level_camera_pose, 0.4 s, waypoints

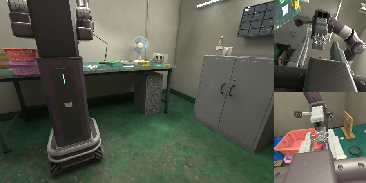R -745 -137 1358, -89 0 -45, -45 1 89, 34. L -778 -139 1340, 89 -1 45, -1 -100 1, 50. Base. Camera 963, 1 32 95, 100 -2 0
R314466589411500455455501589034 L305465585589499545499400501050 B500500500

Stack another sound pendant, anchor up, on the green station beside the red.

R314466589411500455455501589029 L309466587
